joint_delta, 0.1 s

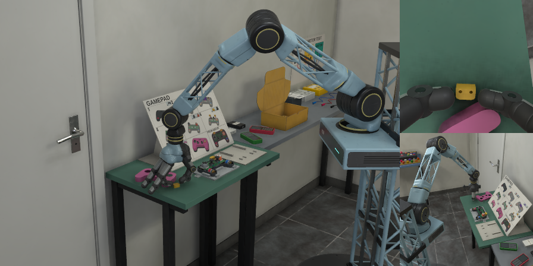R joints -20 52 -26 97 32 40 -51, 761 28 815, 0 0 -100, 87 49 0, 26, tips 0 -26 157, 30 122 159, 0 24 160, -30 123 159. Torso joints 505. Camera 719 1862 1683, -3 -94 -34, -100 3 1

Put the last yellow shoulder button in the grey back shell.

R502502502500501498499493t500505501i500502498m500495500r500502498
